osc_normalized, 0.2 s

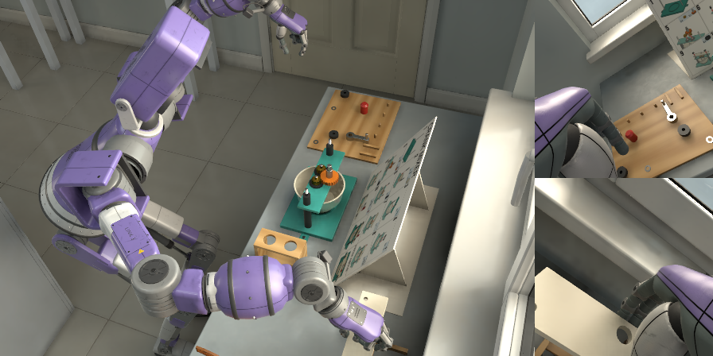R 685 -378 141, 0 0 -100, 99 -17 1, 53, tips 15 11 125, 24 79 125, 6 79 125, -10 41 57. L 402 427 253, 0 0 -100, -100 9 0, 17, tips 15 -25 124, 15 -69 126, 6 -43 74, -10 -40 66. Base. Camera 696 -943 1287, -20 63 -75, 98 20 -8

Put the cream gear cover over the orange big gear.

[-0.188, 0.036, 0.179, 0.000, 0.000, 0.000, 0.21, 0.000, 0.000, 0.000, 0.000, 0.000, 0.000, 0.000, 0.000, 0.000, 0.000, 0.000, 0.000, 0.000, 0.000, 0.000, 0.000, 0.000, 0.000, 0.65, 0.000, 0.000, 0.000, 0.000, 0.000, 0.000, 0.000, 0.000, 0.000, 0.000, 0.000, 0.000, 0.000, 0.000, 0.000]
